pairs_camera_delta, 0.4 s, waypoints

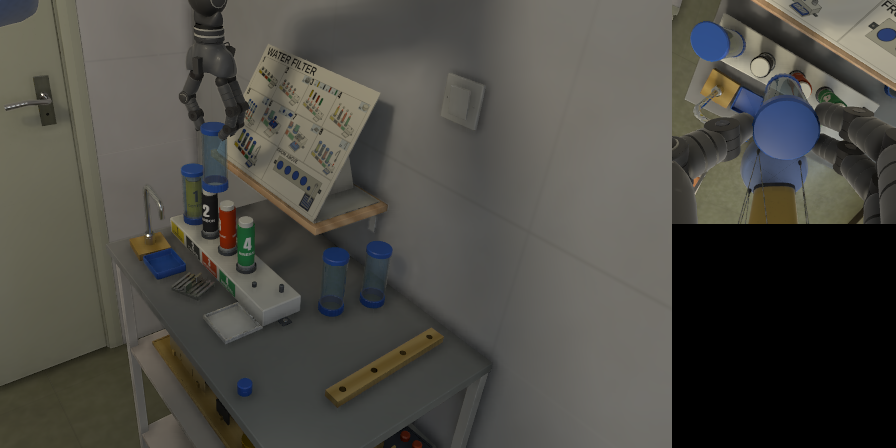R -265 -213 1227, -6 86 50, 90 27 -35, 48, tips 0 -36 176, 15 35 178, -15 35 178. Base. Camera 814, 8 -86 -51

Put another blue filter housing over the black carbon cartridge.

position x=-24 y=-11 z=+42 rotation rx=+1.4 ry=-12.9 rz=-7.8 grip=-15 thumb thumb_x=+0 thumb_y=+19 thumb_z=-6 index index_x=+0 index_y=-16 index_z=-4 middle middle_x=+0 middle_y=-18 middle_z=-4 | base forward=+0 left=+0 turn_left=+0.0
